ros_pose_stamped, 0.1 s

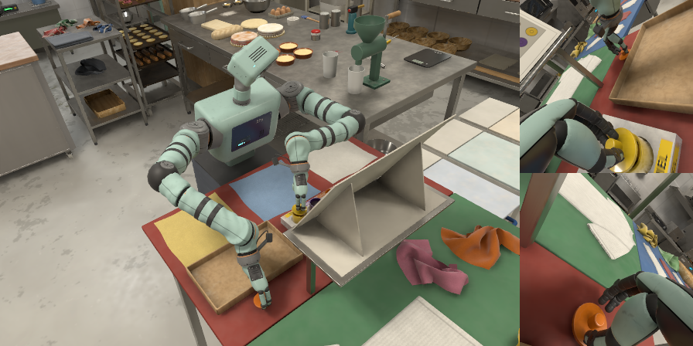R 678 -362 869, 0 0 -100, 95 -31 0, 34, tips 13 16 104, 20 63 105, 5 63 105. L 511 -79 931, 0 0 -100, -87 50 0, 10, tips 13 -27 104, 19 -49 105, 5 -49 105. Base. Camera 1230 -691 1828, -66 43 -62, 59 80 -7
right_pose: {position: {x: 0.6779, y: -0.3622, z: 0.8691}, orientation: {x: -0.808, y: -0.589, z: -0.002, w: 0.002}}
right_gripper: {position: 0.0344}
right_thumb: {thumb_x: 0.0127, thumb_y: 0.0158, thumb_z: 0.1043}
right_index: {index_x: 0.0200, index_y: 0.0631, index_z: 0.1053}
right_middle: {middle_x: 0.0052, middle_y: 0.0626, middle_z: 0.1051}
left_pose: {position: {x: 0.5111, y: -0.0793, z: 0.9306}, orientation: {x: 0.499, y: -0.866, z: 0.001, w: 0.001}}
left_gripper: {position: 0.0097}
left_thumb: {thumb_x: 0.0129, thumb_y: -0.0267, thumb_z: 0.1044}
left_index: {index_x: 0.0195, index_y: -0.0488, index_z: 0.1050}
left_middle: {middle_x: 0.0051, middle_y: -0.0493, middle_z: 0.1055}
base: {forward: 0.0000, left: 0.0000, turn_left: 0.000}

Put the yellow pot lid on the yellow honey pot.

right_pose: {position: {x: 0.6779, y: -0.3625, z: 0.8690}, orientation: {x: -0.808, y: -0.589, z: -0.001, w: 0.001}}
right_gripper: {position: 0.0350}
right_thumb: {thumb_x: 0.0129, thumb_y: 0.0157, thumb_z: 0.1042}
right_index: {index_x: 0.0200, index_y: 0.0622, index_z: 0.1050}
right_middle: {middle_x: 0.0052, middle_y: 0.0628, middle_z: 0.1051}
left_pose: {position: {x: 0.5114, y: -0.0798, z: 0.9269}, orientation: {x: 0.499, y: -0.866, z: 0.001, w: 0.002}}
left_gripper: {position: 0.0000}
left_thumb: {thumb_x: 0.0128, thumb_y: -0.0320, thumb_z: 0.1031}
left_index: {index_x: 0.0198, index_y: -0.0457, index_z: 0.1044}
left_middle: {middle_x: 0.0050, middle_y: -0.0468, middle_z: 0.1041}
base: {forward: 0.0001, left: 0.0000, turn_left: 0.000}
